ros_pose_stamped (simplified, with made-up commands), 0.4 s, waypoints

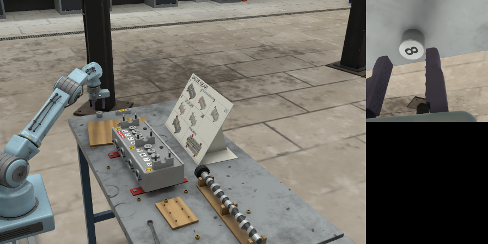R 517 492 64, 0 -1 -100, -100 2 0, 39. Base. Camera 71 -1447 922, 40 81 -43, 90 -44 1
pose: {position: {x: 0.5169, y: 0.4915, z: 0.0643}, orientation: {x: 0.701, y: -0.714, z: 0.001, w: 0.004}}
gripper: {position: 0.0395}
base: {forward: 0.0000, left: 0.0000, turn_left: 0.000}

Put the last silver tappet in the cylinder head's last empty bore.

pose: {position: {x: 0.5216, y: 0.5096, z: 0.0464}, orientation: {x: 0.526, y: -0.850, z: 0.002, w: 0.004}}
gripper: {position: 0.0425}
base: {forward: 0.0000, left: 0.0001, turn_left: 0.000}
